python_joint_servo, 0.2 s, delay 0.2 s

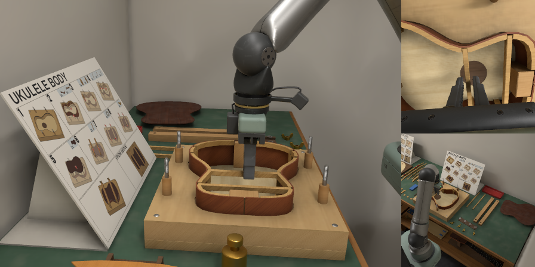R joints -14 33 20 98 -14 52 39, 507 256 88, -1 0 -100, 0 100 0, 16. Torso joints 506. Base. Camera 545 995 398, 7 -95 -31, -100 -8 1
arm.servo_j([-0.242, 0.575, 0.348, 1.706, -0.236, 0.908, 0.688])
arm.gripper.move(0.016)
torso.move(0.506)
base.move(0.000, 0.000, 0.000)

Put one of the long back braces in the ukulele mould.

arm.servo_j([-0.237, 0.560, 0.352, 1.700, -0.229, 0.927, 0.681])
arm.gripper.move(0.012)
